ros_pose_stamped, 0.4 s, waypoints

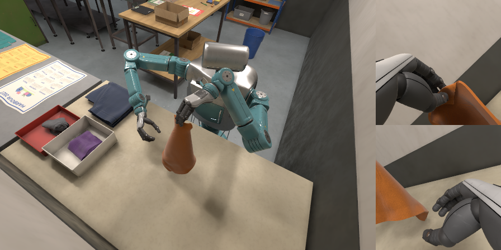R 540 -112 930, -9 91 -40, 100 10 0, 37, tips 15 21 124, 21 73 126, 4 74 125. L 563 55 1186, 59 -9 -80, -79 12 -60, 1, tips 16 -43 122, 22 -59 126, 4 -58 126. Base. Camera 907 268 1684, -54 -29 -79, -55 83 7
right_pose: {position: {x: 0.5404, y: -0.1125, z: 0.9298}, orientation: {x: -0.563, y: -0.619, z: -0.367, w: 0.405}}
right_gripper: {position: 0.0374}
right_thumb: {thumb_x: 0.0147, thumb_y: 0.0208, thumb_z: 0.1244}
right_index: {index_x: 0.0214, index_y: 0.0728, index_z: 0.1255}
right_middle: {middle_x: 0.0043, middle_y: 0.0735, middle_z: 0.1254}
left_pose: {position: {x: 0.5630, y: 0.0550, z: 1.1860}, orientation: {x: -0.617, y: 0.721, z: -0.239, w: 0.205}}
left_gripper: {position: 0.0008}
left_thumb: {thumb_x: 0.0164, thumb_y: -0.0427, thumb_z: 0.1225}
left_index: {index_x: 0.0221, index_y: -0.0592, index_z: 0.1257}
left_middle: {middle_x: 0.0044, middle_y: -0.0578, middle_z: 0.1258}
base: {forward: 0.0000, left: 0.0000, turn_left: 0.000}

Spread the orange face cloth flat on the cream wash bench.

right_pose: {position: {x: 0.5581, y: -0.1136, z: 0.9386}, orientation: {x: -0.576, y: -0.591, z: -0.395, w: 0.403}}
right_gripper: {position: 0.0380}
right_thumb: {thumb_x: 0.0148, thumb_y: 0.0209, thumb_z: 0.1245}
right_index: {index_x: 0.0214, index_y: 0.0738, index_z: 0.1255}
right_middle: {middle_x: 0.0043, middle_y: 0.0727, middle_z: 0.1253}
left_pose: {position: {x: 0.5913, y: 0.0515, z: 1.1820}, orientation: {x: -0.677, y: 0.647, z: -0.249, w: 0.248}}
left_gripper: {position: 0.0000}
left_thumb: {thumb_x: 0.0179, thumb_y: -0.0604, thumb_z: 0.1146}
left_index: {index_x: 0.0198, index_y: -0.0431, index_z: 0.1195}
left_middle: {middle_x: 0.0047, middle_y: -0.0499, middle_z: 0.1220}
base: {forward: 0.0001, left: -0.0003, turn_left: 0.000}
